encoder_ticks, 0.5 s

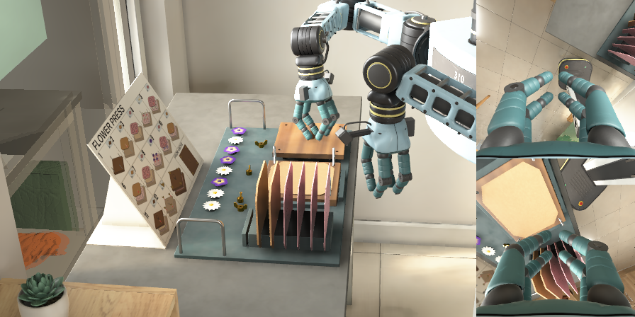R joints 96 80 -90 135 -77 85 104, 336 -226 188, -3 19 -98, -65 74 17, 10, tips 19 -13 131, 19 13 131, -19 13 131, -19 -13 131. L joints 115 65 -88 115 -70 108 -37, 392 260 316, 0 0 -100, 0 -100 0, 8, tips 19 12 131, 19 -12 131, -19 -12 131, -19 12 131. Torso joints 688. Base. Camera 931 1372 1028, -21 -86 -47, -96 27 -5
3140,2963,1024,3588,1167,3016,3234,10,19,-13,131,19,13,131,-19,13,131,-19,-13,131,3356,2793,1046,3359,1257,3272,1629,8,19,12,131,19,-12,131,-19,-12,131,-19,12,131,688,0,0,2048

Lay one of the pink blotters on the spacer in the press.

3187,2477,1032,3413,1142,3094,3279,11,19,-14,131,19,13,131,-19,13,131,-19,-14,131,3358,2794,1047,3360,1259,3273,1629,8,19,12,131,19,-12,131,-19,-12,131,-19,12,131,687,0,0,2048
